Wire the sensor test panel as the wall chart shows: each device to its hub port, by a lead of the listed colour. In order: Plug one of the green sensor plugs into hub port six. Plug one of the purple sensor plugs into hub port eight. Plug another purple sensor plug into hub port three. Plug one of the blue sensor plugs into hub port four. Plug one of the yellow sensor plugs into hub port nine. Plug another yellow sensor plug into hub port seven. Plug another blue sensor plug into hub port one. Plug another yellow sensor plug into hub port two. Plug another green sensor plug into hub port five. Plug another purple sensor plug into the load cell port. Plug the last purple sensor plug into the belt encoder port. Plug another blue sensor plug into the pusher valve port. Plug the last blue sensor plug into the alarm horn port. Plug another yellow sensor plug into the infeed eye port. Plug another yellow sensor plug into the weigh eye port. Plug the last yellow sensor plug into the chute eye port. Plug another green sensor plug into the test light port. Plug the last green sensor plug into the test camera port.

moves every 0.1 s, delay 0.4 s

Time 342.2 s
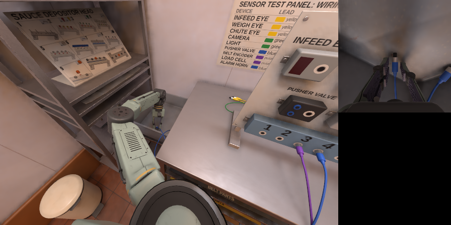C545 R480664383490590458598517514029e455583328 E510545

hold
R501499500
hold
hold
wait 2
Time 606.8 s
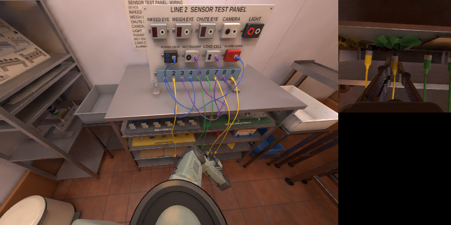C545 R584724360494532594401509490013e529636318 E510545

R483449478482487476500
R481444481482486476500e441486505
R480443485483485479500e445488500
R479441488484484480500
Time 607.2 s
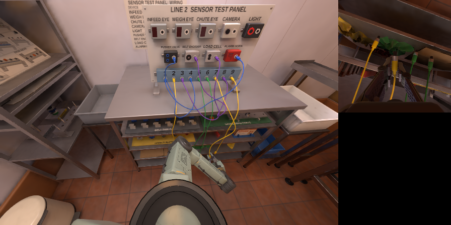C545 R581712349497553585408532477013e513630326 E510545

R478442491484485482500
R477441493485484483500
R477441495485484484500
R478442496486485485500
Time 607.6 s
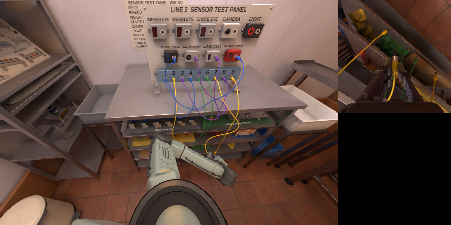C545 R573687340504574567432551447013e484624327 E510545

R477442498487485487500e475488494
R477442499487485488500e474464507
R476441500487485489500e469443512
R476441500487485489500e464434507
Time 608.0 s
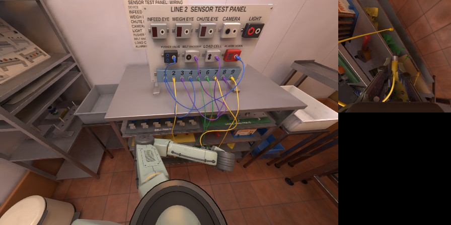C545 R565666337510584553456551426013e471624322 E510545

R476441500488485489500e466442498
R477442501488485490500e470453492
R476442502488485490500e474461487
R476441503488486491500e476469486
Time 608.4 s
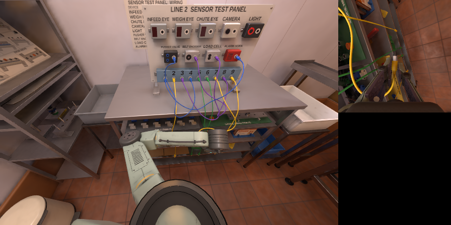C545 R554639336517591538485541410013e456605323 E510545

R475442503489486491500e479471484
R475441504489485491500e478463481
R475441505489485492500
R475441505489485492500
